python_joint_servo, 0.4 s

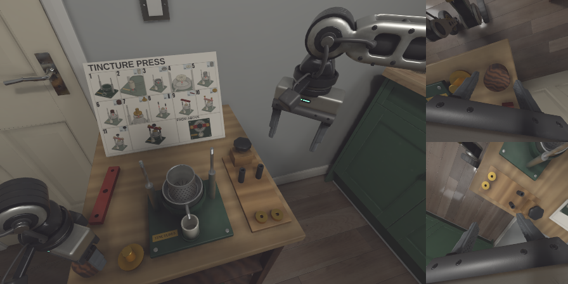R joints 105 64 -102 113 -83 89 -86, 400 -277 1017, 0 0 -100, 71 71 0, 78. L joints 76 55 -104 121 -110 73 -140, 339 202 843, -1 0 -100, 51 86 0, 72. Torso joints 438. Base. Camera 120 -21 1317, 71 -19 -68, -26 -97 0
right.servo_j([1.835, 1.113, -1.772, 1.976, -1.450, 1.558, -1.503])
right.gripper.move(0.078)
left.servo_j([1.329, 0.953, -1.814, 2.114, -1.926, 1.279, -2.440])
left.gripper.move(0.072)
torso.move(0.438)
base.move(0.000, 0.000, 0.000)

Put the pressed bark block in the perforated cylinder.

left.gripper.move(0.048)
